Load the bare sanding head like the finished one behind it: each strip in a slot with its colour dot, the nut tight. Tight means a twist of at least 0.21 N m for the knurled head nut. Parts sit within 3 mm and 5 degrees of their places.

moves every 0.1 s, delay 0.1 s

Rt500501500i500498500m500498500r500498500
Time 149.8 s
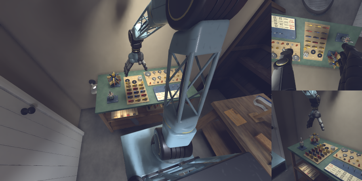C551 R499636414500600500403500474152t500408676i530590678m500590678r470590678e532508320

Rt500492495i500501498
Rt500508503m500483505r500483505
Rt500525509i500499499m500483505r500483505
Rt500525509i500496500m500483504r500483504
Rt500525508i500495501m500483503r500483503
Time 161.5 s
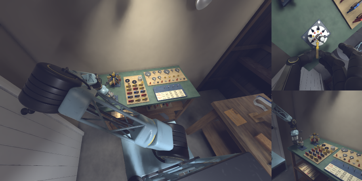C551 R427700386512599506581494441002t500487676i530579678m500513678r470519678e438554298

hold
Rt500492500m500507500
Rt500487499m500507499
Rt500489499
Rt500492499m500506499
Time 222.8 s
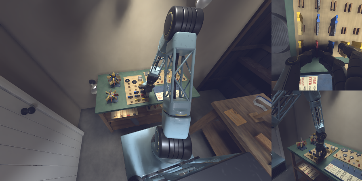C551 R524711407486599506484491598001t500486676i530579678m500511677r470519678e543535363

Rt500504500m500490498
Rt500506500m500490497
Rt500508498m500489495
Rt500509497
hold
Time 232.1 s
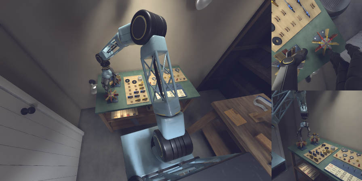C551 R439675412505599490447495415109t500435684i530610668m500568684r470592678e511539362

hold
Rt500486495r500513490
hold
Rt500498499m500499500r500504497
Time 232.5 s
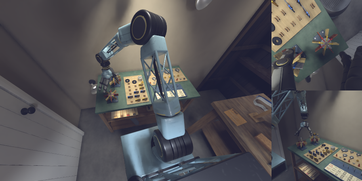C551 R439675412505599490448495415152t500409677i530624658m500590678r470623659e511539362

R503500503500504500500t500504499m500495500
R509500507500509500500t500508500m500491500
R521500518501522500500t500510500m500490500
R533500528502535501500t500510500m500489500
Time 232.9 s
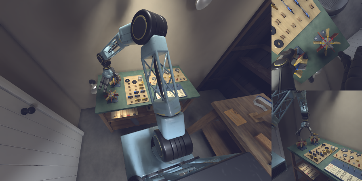C551 R443676415504599490435495424141t500416677i530624657m500581678r470625657e512538362

R541499536502545501500t500509500m500489500
R546499539503549500500t500507499m500489499
R547499540503551499500t500506499m500489500
R547501541503552499500t500506499m500489500
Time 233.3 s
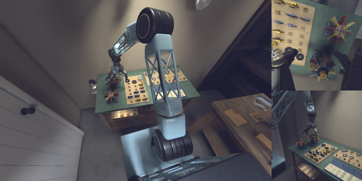C551 R461675431498600494401497484118t500425676i530624657m500567678r470625657e517536361

R547505541502552499500t500507499m500489500
R546512541502551498500t500508500m500488500
R545523540502551497500t500509500m500488500
R544534539502549497500t500509500m500488499
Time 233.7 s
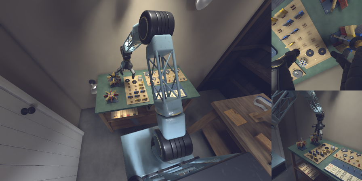C551 R481680448497600498418499557097t500433676i530624657m500554678r470625657e517540365

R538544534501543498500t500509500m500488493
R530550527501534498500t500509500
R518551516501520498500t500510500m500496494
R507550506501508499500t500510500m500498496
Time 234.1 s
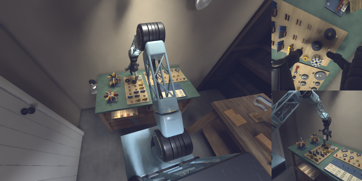C551 R494700460500600499456501590075t500443676i530624657m500541671r470625657e514554376

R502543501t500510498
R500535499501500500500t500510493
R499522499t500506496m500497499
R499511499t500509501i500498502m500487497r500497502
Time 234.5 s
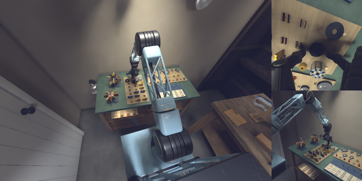C551 R494715460500600500458500591062t500454672i530624657m500540669r470625657e513563381

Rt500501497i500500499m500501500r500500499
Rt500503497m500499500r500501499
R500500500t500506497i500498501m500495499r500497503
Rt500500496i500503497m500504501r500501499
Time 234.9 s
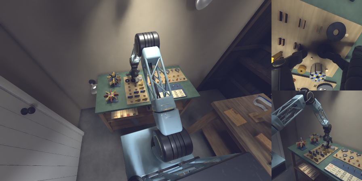C551 R494716460500600500458500591053t500459670i530619662m500535668r470624657e512563381

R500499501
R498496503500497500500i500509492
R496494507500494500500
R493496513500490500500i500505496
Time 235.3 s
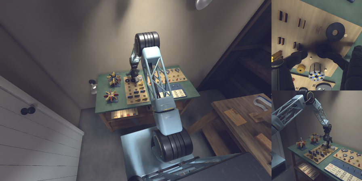C551 R494715461500600500455500589057t500459667i530621660m500539669r470624657e513563381

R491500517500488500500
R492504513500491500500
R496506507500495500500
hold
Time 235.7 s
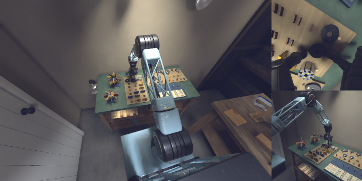C551 R491715467500600500443500582058t500458667i530625657m500540669r470624657e513568384

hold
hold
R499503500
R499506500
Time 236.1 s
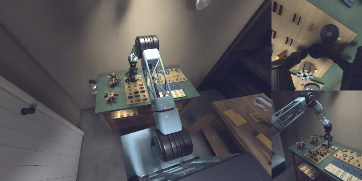C551 R491716467500600500443500582058t500458667i530625657m500540669r470624657e513569384

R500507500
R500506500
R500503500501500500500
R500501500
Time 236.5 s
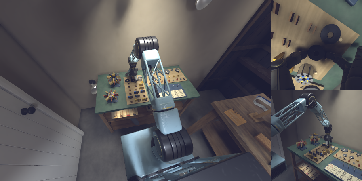C551 R490718467500600500443500582058t500458666i530625657m500540669r470624657e513570385

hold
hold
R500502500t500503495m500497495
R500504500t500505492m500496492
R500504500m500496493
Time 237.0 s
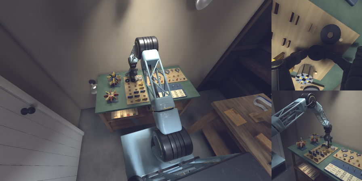C551 R491719467500600500443500582053t500460663i530625657m500537665r470624657e512571385

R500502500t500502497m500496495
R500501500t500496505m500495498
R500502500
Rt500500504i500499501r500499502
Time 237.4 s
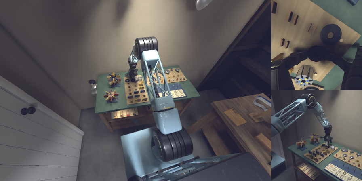C551 R490720467500600500443500582050t500460662i530625657m500533660r470624657e512571385

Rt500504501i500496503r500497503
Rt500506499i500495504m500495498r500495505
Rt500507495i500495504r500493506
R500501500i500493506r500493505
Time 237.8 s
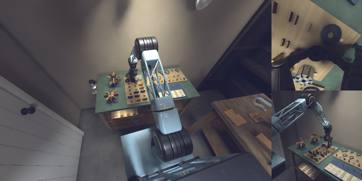C551 R490720467500600500443500582048t500461662i530620661m500533660r470621661e512571385

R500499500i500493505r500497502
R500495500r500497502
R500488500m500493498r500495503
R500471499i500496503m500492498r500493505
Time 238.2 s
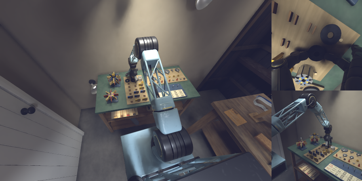C551 R491718467500600500443500582047t500463659i530613666m500533661r470615665e513570384

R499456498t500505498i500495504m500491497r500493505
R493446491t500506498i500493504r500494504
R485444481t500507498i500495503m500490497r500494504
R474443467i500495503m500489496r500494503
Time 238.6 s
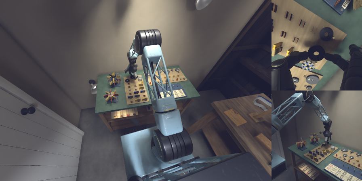C551 R487697463500600501443499582047t500462660i530606670m500533661r470607670e513555376

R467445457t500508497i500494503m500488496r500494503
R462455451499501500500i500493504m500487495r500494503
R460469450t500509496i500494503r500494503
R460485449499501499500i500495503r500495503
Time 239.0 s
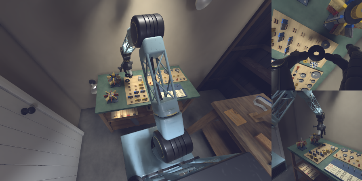C551 R473679444500600501444499583047t500463660i530600674m500533661r470600674e507537359

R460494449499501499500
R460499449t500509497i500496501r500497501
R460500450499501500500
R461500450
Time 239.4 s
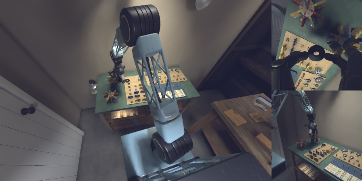C551 R456677423500600501445500583047t500463660i530595676m500533661r470595676e499531348

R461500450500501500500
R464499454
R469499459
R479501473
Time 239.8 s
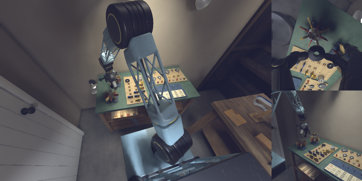C551 R441677403501600501446499584047t500463660i530595676m500533661r470595676e492527338

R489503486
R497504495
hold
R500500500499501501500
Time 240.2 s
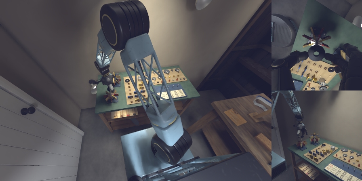C551 R438679400501600501445500584047t500463660i530595676m500533661r470595676e490527336

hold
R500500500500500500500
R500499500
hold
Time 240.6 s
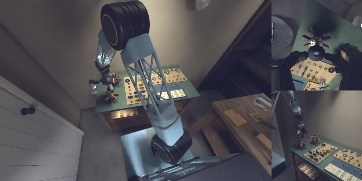C551 R438679400500600501446500584047t500463660i530595676m500533661r470595676e490527337

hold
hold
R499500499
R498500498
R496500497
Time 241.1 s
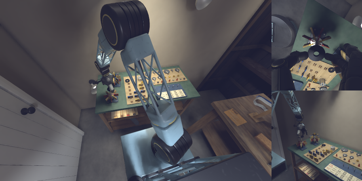C551 R437679400500600501446500584047t500463660i530595676m500533661r470595676e490527337

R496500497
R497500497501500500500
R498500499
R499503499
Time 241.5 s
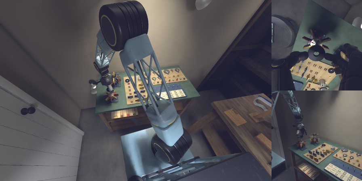C551 R436679398500600501446499584047t500463660i530595676m500533661r470595676e489527336

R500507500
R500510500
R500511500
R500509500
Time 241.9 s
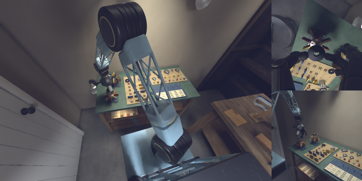C551 R436682398500600502446499584047t500463660i530595676m500533661r470595676e487529338

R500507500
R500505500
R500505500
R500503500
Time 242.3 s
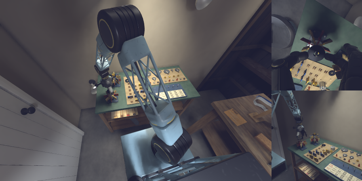C551 R436685398500600502446499584047t500463660i530595676m500533661r470595676e486531339

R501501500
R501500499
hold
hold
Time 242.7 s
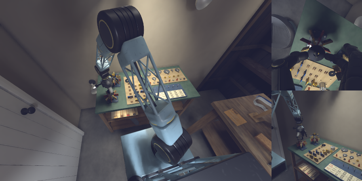C551 R436686398500600502446499584047t500463660i530595676m500533661r470595676e486531339

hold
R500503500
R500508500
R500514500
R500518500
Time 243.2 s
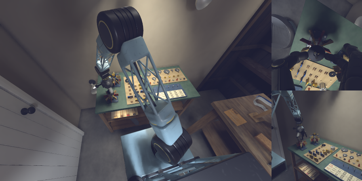C551 R436689398500600502446499584047t500463660i530595676m500533661r470595676e485532340

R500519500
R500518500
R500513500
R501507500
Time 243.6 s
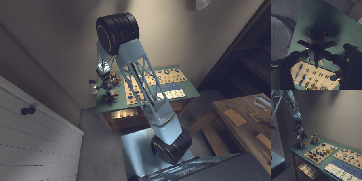C551 R436697398501600501446499584047t500463660i530595676m500533661r470595676e482537344

R501502500
hold
R500500500
hold
hold
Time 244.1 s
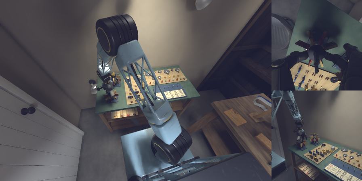C551 R436698398500600502446499584048t500462660i530595676m500534662r470595676e482537344

R500501500t500505498m500493498
Rt500500501m500499500
Rm500500501
Rm500501502
R501500500t500499501m500502503
R501499500t500498502i500502499m500503504r500502499
R500494500t500496506i500504498m500505507r500504498
R500487500m500504507
R503472503500499500500i500510495m500502504r500510495
R509460508500497500500i500517491m500501500r500517490
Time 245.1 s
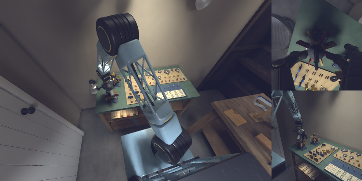C551 R436694398500600502446499584058t500458666i530598674m500540670r470598674e484534342

R521461519500492500500i500516491r500519488
R532472530500488500500i500517489r500517489
R537486536499487500500t500500499i500512491r500511492
R536495534499487500500r500507495
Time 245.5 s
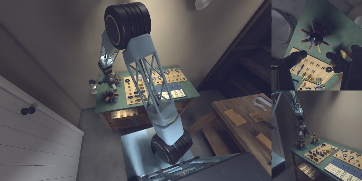C551 R445680408500600502435498576058t500458667i530618662m500540669r470620661e496528343

R526499524500491500500i500503497r500503497
R514500513500495499500i500503497
R505500504500498499500i500504496r500501499
Rr500505496
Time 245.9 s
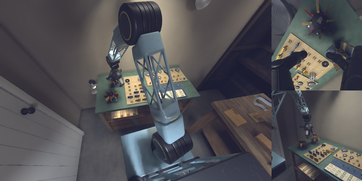C551 R455679416500600501427499568058t500458666i530621661m500540669r470621661e501529347

R501500501r500505496
Ri500505496r500503497
R500500500
hold
